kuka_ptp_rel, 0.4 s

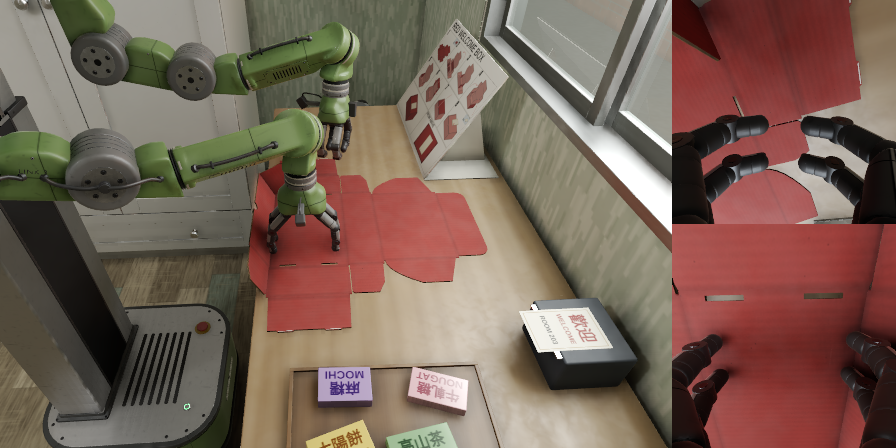R joints -20 -16 75 36 142 116 -19, 478 -50 16, 0 1 -100, -100 1 0, 111, tips 19 -63 147, 18 64 146, -18 63 146, -18 -64 146. L joints 3 4 58 42 57 -136 -60, 554 195 71, -3 -11 -99, 33 94 -12, 25, tips 19 20 131, 18 -20 131, -18 -21 131, -18 21 131. Torso joints 646. Base. Camera 500 -739 646, 5 76 -65, 100 -6 0

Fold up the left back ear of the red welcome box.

R: PTP_REL {A1 0.01, A2 -0.37, A3 1.67, A4 -2.06, A5 0.57, A6 -1.09, A7 0.56}
R: GRIP(96.0)
R: SET_index({index_x 0.0, index_y -0.9, index_z 0.3})
L: PTP_REL {A1 2.30, A2 9.99, A3 -10.70, A4 -5.47, A5 -2.56, A6 10.80, A7 5.59}
L: GRIP(24.5)
